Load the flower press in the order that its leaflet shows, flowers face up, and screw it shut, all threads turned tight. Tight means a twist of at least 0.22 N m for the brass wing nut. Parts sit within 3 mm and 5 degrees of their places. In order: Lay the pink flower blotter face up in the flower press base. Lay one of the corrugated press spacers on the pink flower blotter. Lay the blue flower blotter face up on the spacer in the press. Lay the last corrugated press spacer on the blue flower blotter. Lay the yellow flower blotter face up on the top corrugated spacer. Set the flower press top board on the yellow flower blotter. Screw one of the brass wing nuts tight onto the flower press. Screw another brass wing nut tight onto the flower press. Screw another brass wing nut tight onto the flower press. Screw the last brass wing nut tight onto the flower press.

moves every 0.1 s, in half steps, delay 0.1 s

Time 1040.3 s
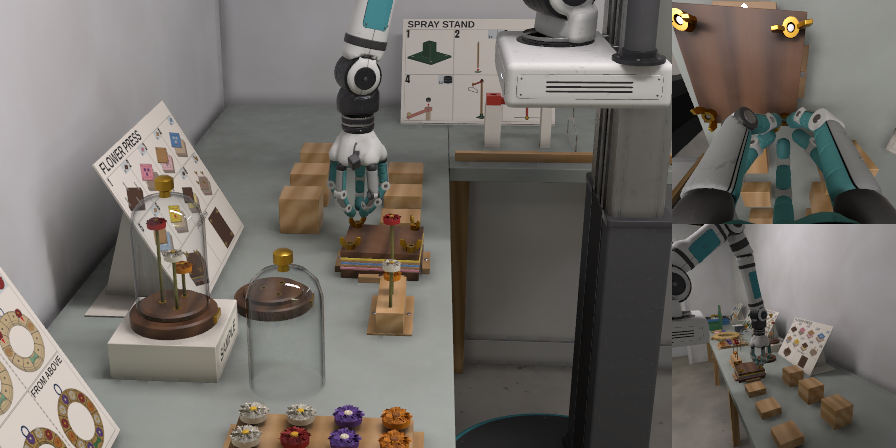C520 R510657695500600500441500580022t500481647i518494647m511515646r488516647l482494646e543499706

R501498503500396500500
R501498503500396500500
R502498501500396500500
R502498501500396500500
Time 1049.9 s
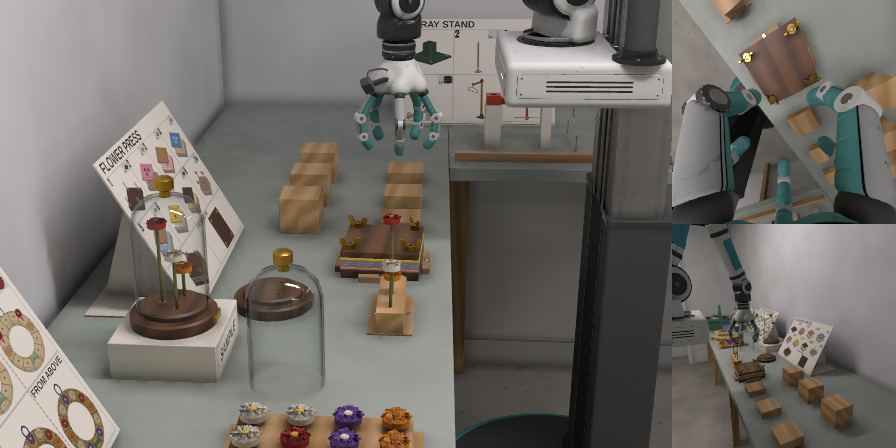C520 R528624692500600500501500600093t500445646i552483646m532544646r468544646l448483646e579476715

hold
hold
hold
hold
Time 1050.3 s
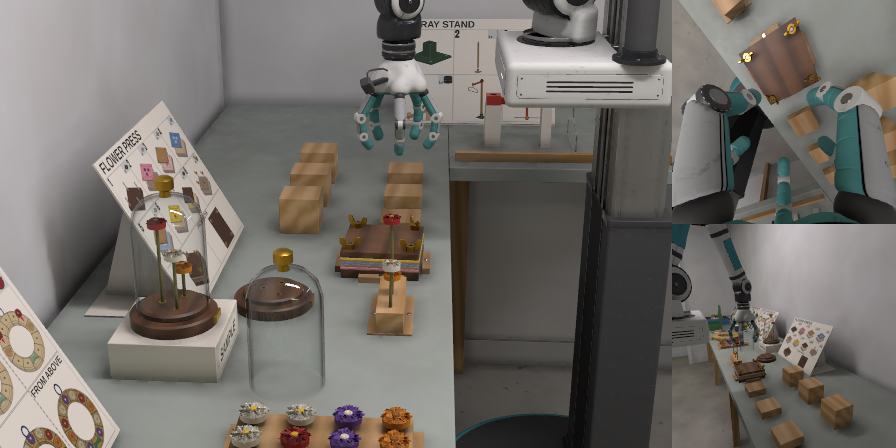C520 R528624692500600500501500600093t500445646i552483646m532544646r468544646l448483646e579476715

hold
hold
hold
hold
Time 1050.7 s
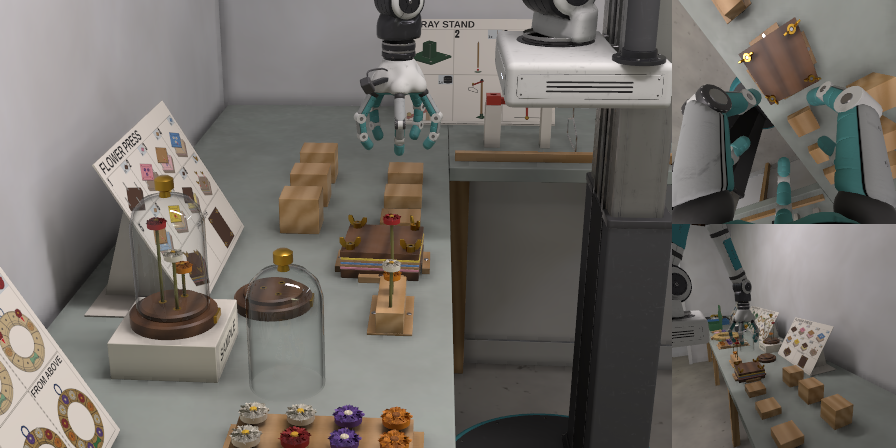C520 R528624692500600500501500600093t500445646i552483646m532544646r468544646l448483646e579476715

done
